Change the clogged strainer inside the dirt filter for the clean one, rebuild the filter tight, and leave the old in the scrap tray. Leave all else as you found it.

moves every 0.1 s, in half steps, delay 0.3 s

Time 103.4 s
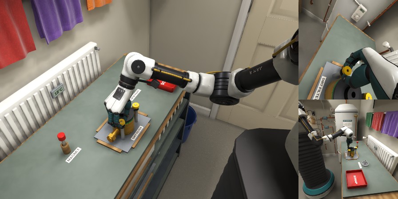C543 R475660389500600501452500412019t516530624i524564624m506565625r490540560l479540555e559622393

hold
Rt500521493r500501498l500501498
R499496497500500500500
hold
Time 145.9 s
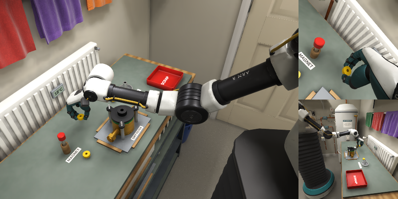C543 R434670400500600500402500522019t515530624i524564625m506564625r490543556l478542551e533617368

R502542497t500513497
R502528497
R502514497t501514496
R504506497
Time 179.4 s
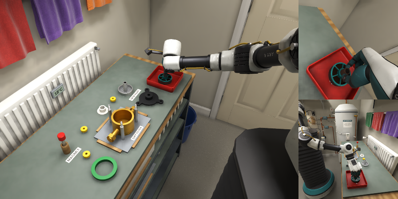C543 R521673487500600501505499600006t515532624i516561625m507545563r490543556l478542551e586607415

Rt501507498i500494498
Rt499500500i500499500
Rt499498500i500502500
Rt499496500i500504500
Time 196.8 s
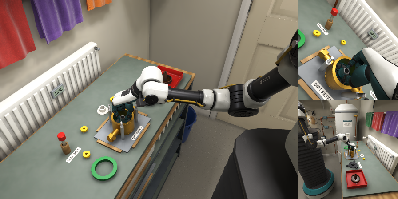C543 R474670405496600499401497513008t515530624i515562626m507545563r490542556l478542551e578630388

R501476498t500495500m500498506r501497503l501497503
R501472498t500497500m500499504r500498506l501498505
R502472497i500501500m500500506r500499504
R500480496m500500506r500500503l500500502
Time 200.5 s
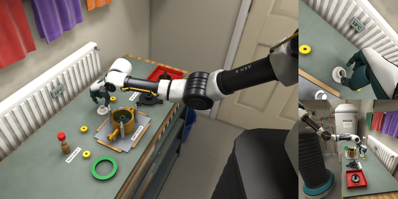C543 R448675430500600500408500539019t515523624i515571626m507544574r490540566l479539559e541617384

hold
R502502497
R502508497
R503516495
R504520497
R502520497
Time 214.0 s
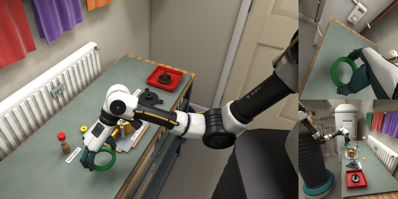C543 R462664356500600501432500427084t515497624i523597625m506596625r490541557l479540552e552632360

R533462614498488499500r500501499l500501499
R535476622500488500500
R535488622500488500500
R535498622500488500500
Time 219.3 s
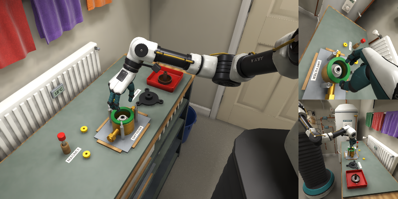C543 R478655412500600501421501439051t515514625i524580625m506581625r490540566l478539559e573612410

R534524558499594502500i500501500m500499500
R533530560499596502500t500498500r500500501
R536536563499600502500
R541542571500606500500
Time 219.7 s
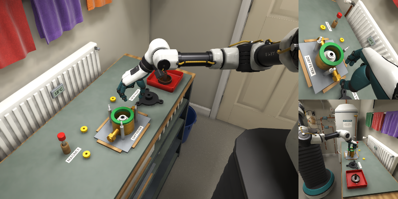C543 R486659424500600501400500499049t515515624i524578625m506579625r490540566l479539559e590606416

R545544575500614500500
R546544578498618499500
R542540569499610497500
R532534554501588498500
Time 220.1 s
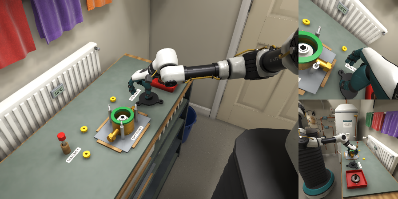C543 R494667440499600500429499571050t515514624i524579625m506579625r490540566l479539559e593614410

R522524535501560498500
R512512516501530498500
R505502503
hold
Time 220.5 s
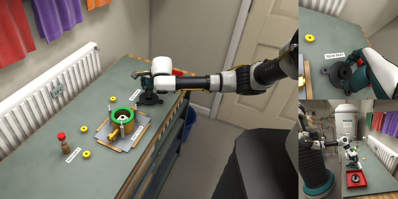C543 R500674450499600500475500597050t515514624i524579625m506579625r490540566l479539559e585621402

hold
R499504497
R499510497
R499518497
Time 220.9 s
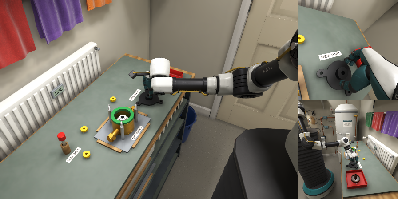C543 R500674450499600500477500597050t515514624i524579625m506579625r490540566l479539559e584622401

R501522498500498500500
R501522498
R501516498
R499508497
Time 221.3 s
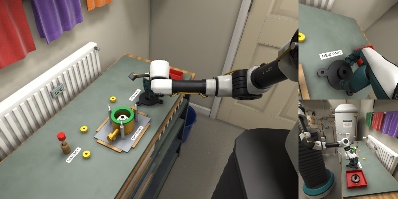C543 R500678450500600500476500597050t515514624i524579625m506579625r490540566l479539559e583623399

R499504497
hold
hold
hold
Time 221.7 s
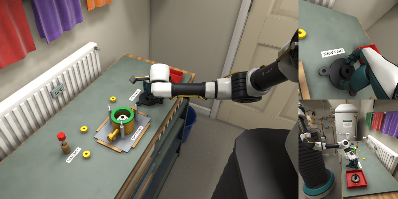C543 R500681450500600500476500597050t515514624i524579625m506579625r490540566l479539559e583624398

Rt500512500i500488500m500488500
hold
Rt500501500i500499500m500499500
Rt501507499i500498499m500498499r500500499l500500499
Rt502518496i499493498m500493497r500500497l500500498
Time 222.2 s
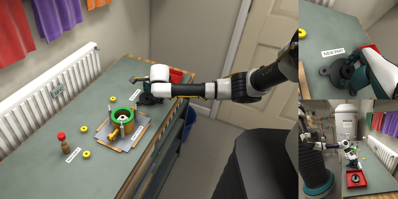C543 R500681450500600500476500597033t515522624i524570625m506571625r490540566l479539559e583624398

Rt503529491i499486496m499486495l500500497
Ri499487497r500500497
Rt502526492i498486497m500487496r500500497l501501498
R501492498m500487496r500500497l501501498
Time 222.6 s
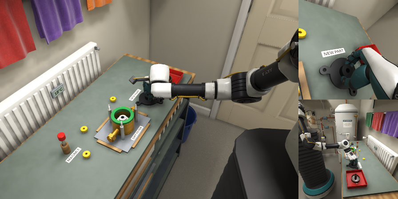C543 R500681450500600500476500597029t516526624i524570625m506570624r490540564l479539557e583624398

R501486498r500500497l501501498
R501474498r500500497l500500498
R501460498
R501442498r500501497l500500498
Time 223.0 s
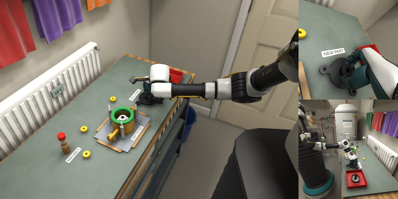C543 R500680450499600500476500597029t516526624i524570625m506569625r490540561l479540555e583624398

R501428498
R498416499
R499414497t501525491r499501499l500501499
R493416487499494497500
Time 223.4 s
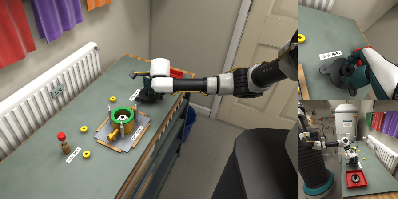C543 R500668450499600500476500597029t516526624i523570625m506569625r491541557l479540552e585620403

R483422468499482497500
R465436439500464500500r500502499l500501499
R448456407500446500500
R435474386500434500500
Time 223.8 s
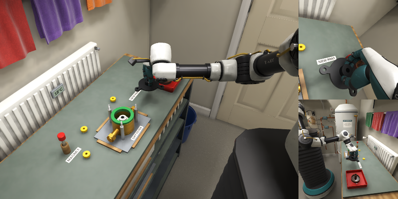C543 R499655448500600500471500596028t515526624i523570625m506569625r490541557l478541551e587612411

R430488379500430500500
R429498381500428500500
R431506382500428500500
R439510395499436502500
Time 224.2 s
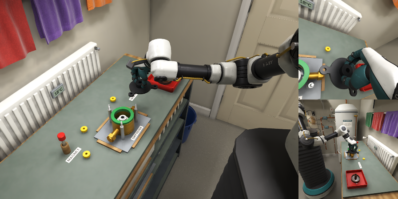C543 R486649425500600500431500572028t515526624i523570625m506569625r490543556l478542551e582620403

R454512418499450502500
R472508448500468500500
R489502475
hold
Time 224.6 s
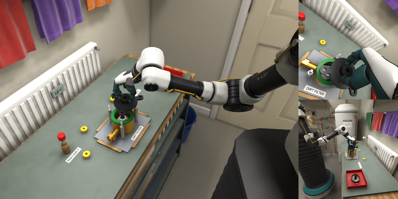C543 R476651407500600500410500543028t515526624i523570625m506569625r490543556l478542551e574629389

R501496498499500502500
hold
hold
R504504497499498502500
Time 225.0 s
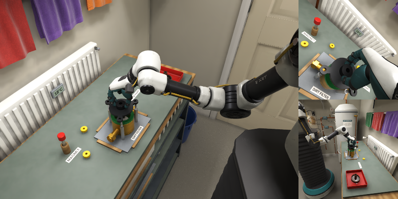C543 R474652405500600500407500537028t515526624i523570625m506569625r490543556l478542551e572630386

R506512497500494504500
R508510498
R505504498
R501498498
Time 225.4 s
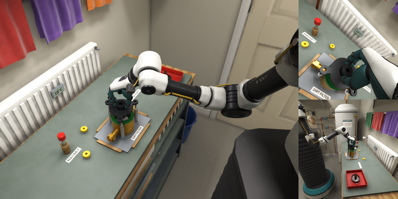C543 R475654404498600500406498534028t515526624i523570625m506569625r490543556l478542551e574630387

R499500497
hold
R499500497
R501500498
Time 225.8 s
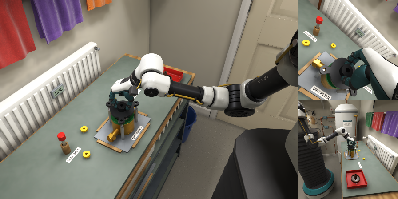C543 R475655404498600500406498534028t515526624i523570625m506569625r490543556l478542551e575630387

R501502498
R501502498
hold
hold
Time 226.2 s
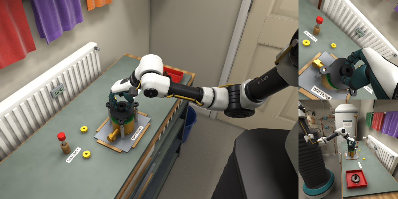C543 R475656405498600500406498534028t515526624i523570625m506569625r490543556l478542551e575630387

hold
R501504498
R502512497
R502514497
R501508498
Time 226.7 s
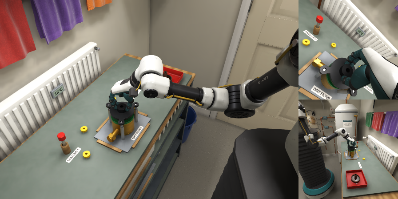C543 R475656405498600500406498534028t515526624i523570625m506569625r490543556l478542551e576630387

R501504498
hold
R499500497
hold
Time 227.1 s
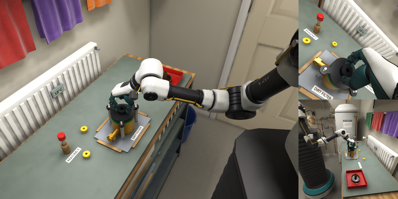C543 R475659404498600500406498534028t515526624i523570625m506569625r490543556l478542551e576631386

R501498498
R501498498
R501500498
R501500498
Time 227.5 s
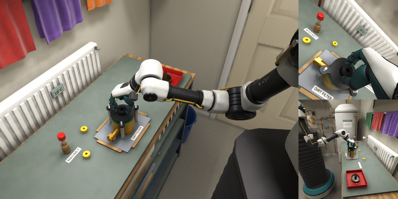C543 R475660404498600500406498534028t515526624i523570625m506569625r490543556l478542551e576631385

R501500498
R501500498
R499500497
hold
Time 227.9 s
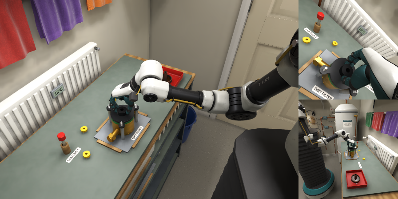C543 R475661405498600500406498534028t515526624i523570625m506569625r490543556l478542551e576631385

Rt501525492i498485496
hold
hold
Rt500513497i499493498m500494498
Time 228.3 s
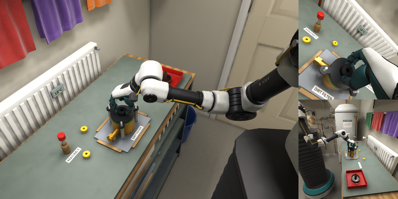C543 R475661404498600500406498534028t515526624i523570625m506569625r490543556l478542551e576631385

R501496498500498500500t501500500i500501500m500499500
R501492498t501498500i500502500m500502500
R501484498t500497500i500504500m500504500
R502470497t500493500i500506500m500507500r500499502l500499501
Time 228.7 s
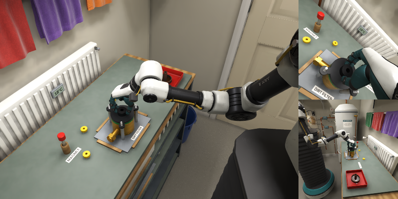C543 R475661404498600500406498534030t514525624i523570625m506570625r490543556l478542551e576631385

R497462496t500493500r500497503l501497503
R475466495500498500500t500496500i500502500m500502500r500498506l500499504
R447476493500496500500r500499504l500499503
R406492489501494498500l500499506
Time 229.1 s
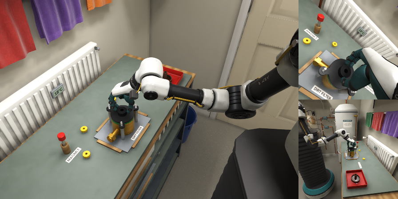C543 R475657404498600500406498533043t515518624i523576625m506577625r490541557l478541552e576630387

R378504485502490497500r500500502
R366518483501490498500r500500502
R372528484501490498500r500500502l501500501
R393544487501492498500r500500502
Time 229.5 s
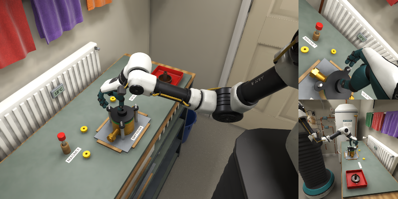C543 R456655402499600500404499528044t515517624i523576625m506576625r490540562l478539559e557629378

R417556488502492501500r500500502
R449568492r500500502
R480572496
R499562497
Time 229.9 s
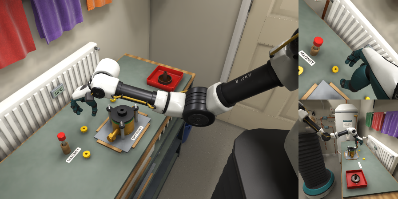C543 R437663400501600499403501523044t515517624i523576625m506576625r490540565l479539559e536619370

R504546500
R503526499
hold
hold
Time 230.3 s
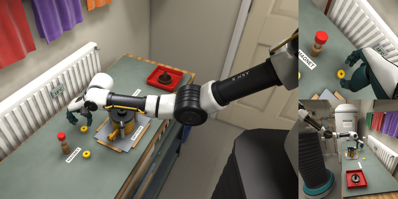C543 R434677400500600500403500523044t515517624i523576625m506576625r490540566l479539559e532617367

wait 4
R503496499
hold
hold
R504496497
hold
Rt500501500i500499500m501499500
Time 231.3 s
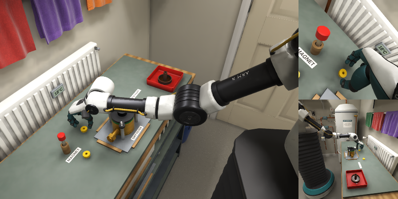C543 R434678400500600500403500523044t515517624i523576625m506576625r490540566l479539559e531617367

R503500499t501503500
R503504502500498500500t501513498i500494499m500494498r500500498l500500499
R503512502t500505500i500498500m500498500r499500500l500501500
R503518499500500500500t501513498i500493499m500493499r500500498l500501498
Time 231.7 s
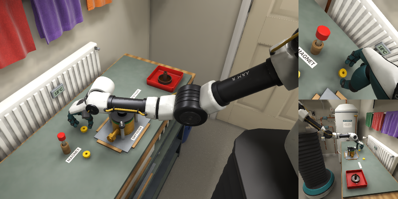C543 R434678400500600500403500523042t515518624i523576625m507576625r490540566l479539559e532617367

R502520497t500502500i500498500m500499500r500500501l500500501
R502516497t500495501i500500501m500501501
R501510498
R504506497t499493501
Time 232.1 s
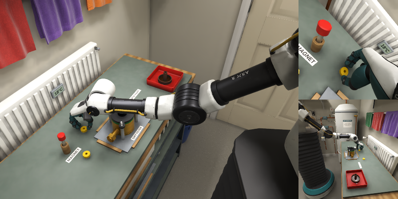C543 R434682400500600500402500522024t516530623i523570624m506570624r490540564l479540558e530616367

R502500497
R502498497t500499500
hold
hold
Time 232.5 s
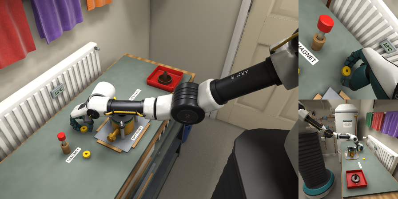C543 R434684400500600500403500522036t515521624i523572626m506573625r490540566l478539560e530615367

Rt500505500i500494500m500495500
hold
Rt500505500i500493500m500494500
Rt500504500m500494500
Rt500504500
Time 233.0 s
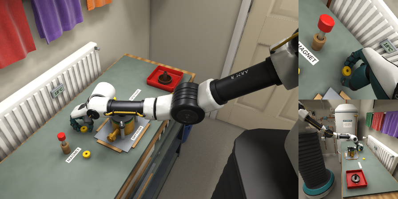C543 R434684400500600500403500522027t515525624i524567626m506568625r490540566l478539560e529615367

Rt500500499i500498500m500499500
Rt500508498i499494498m500496498r500500499l501500499
Rt501516495i499490497m499493496r500500497l501500497
R503494499t502521494i499489497m499491496
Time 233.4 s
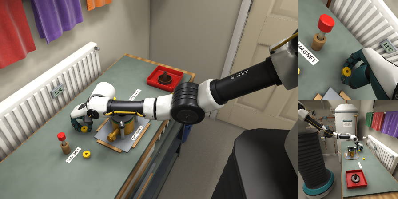C543 R434684400500600500403500522022t515527624i524564626m506565626r490540566l478539560e529615367

R503488499t502517495i499492497m500493497r500500497l501500497
R503480499t501514497i499493498m500494498r500500497l501500497
R502464497
R504450497t501514496r500500497l500500498
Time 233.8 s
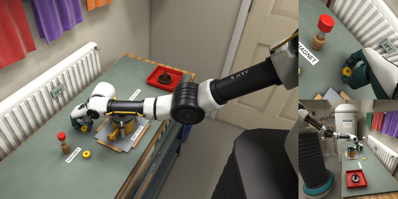C543 R434684400500600500403500522019t515529624i524561625m506564625r490540563l479539557e530615367

R501434498l500500498
R504424500500496500500t501513496r500501497l500500498
R513418505500480500500
R528416511500458500500
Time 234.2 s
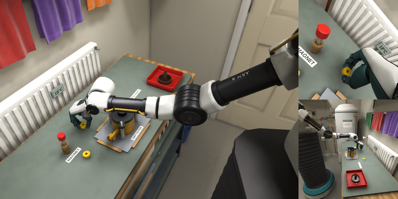C543 R434675400500600500403500522019t515529624i524562625m506564625r490540559l479539554e532617368

R549422518498428499500t502515495i498492497m500492497r499501499l500501499
R564432524498406499500t502518495i498491497m500491497
R571450528500392500500t502520493i498490496m500490496r500501499l500501499
R572470526500390500500t502520494r500501499l500501499
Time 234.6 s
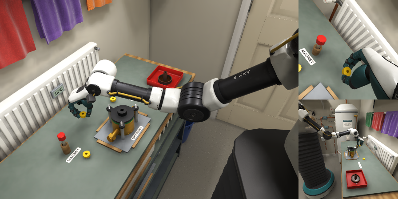C543 R439660402500600500400500497019t515529624i524562625m506564625r490541557l479540552e537618376

R570486527498390499500
R566496525498396499500i499490497r500502499l500501500
R554504518497414501500
R542506512497440501500
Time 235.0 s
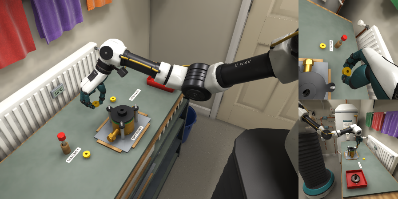C543 R454654409501600501434501425018t515529624i524561625m507564625r490542556l478541551e539610391

R523502504498468499500
R512498500t502519494i498491497m499491496
Rt502518494
Rt502517495m499492497
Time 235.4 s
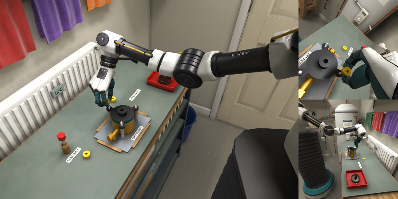C543 R460655412500600500465500406018t515529624i524561625m507564625r490544556l478542551e533602393

Rt502519494m500491497
R502498497
R503502495
R505504496t501513496i499494498m499494497
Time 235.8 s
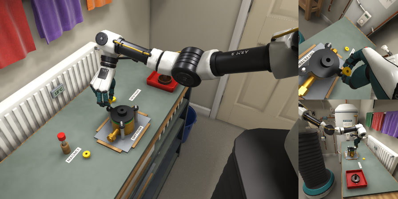C543 R460656412500600500465500406018t516529624i524561625m506564625r490544556l478542551e532601393

R505502496t501512497m499494498
hold
R504498497
R504500497t501514496
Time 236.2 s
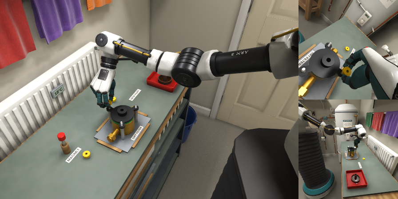C543 R461657411500600500465500406019t516529624i524562625m506564625r490544556l478542551e532602393

hold
R502500497
R502502497
hold
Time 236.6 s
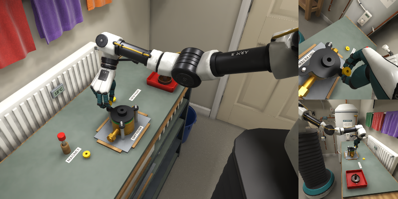C543 R461657411500600500465500406019t515529624i524562625m506564625r490544556l478542551e532602393

R504498497
hold
hold
R504500497
